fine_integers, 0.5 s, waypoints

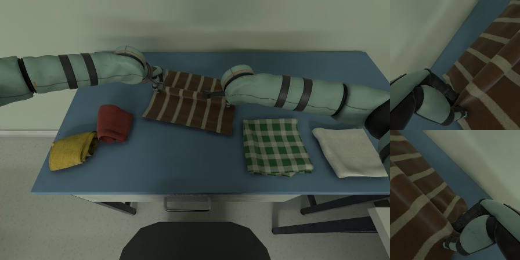R 564 -115 825, 1 0 -100, 97 -25 1, 0, tips 11 28 105, 18 40 105, 4 41 105. L 627 128 824, 2 0 -100, -97 24 -2, 0, tips 13 -29 105, 18 -41 105, 2 -40 105. Base. Head 0 48. Camera 168 0 1297, 51 0 -86, 0 -100 0
56410,-11500,82464,24748,19231,121,0,1125,2795,10496,1787,3991,10476,432,4052,10540,62696,12827,82444,-19247,24710,-206,0,1252,-2866,10470,1774,-4071,10503,183,-3996,10520,0,0,0,-4,8386

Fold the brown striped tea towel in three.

56359,-11461,84992,24600,19132,275,0,1621,6006,8976,1503,2055,9367,420,2944,9913,62599,12840,84962,-19159,24616,-377,0,1628,-5989,8949,1518,-2135,9485,467,-3139,9948,1,6,-1,-4,8363
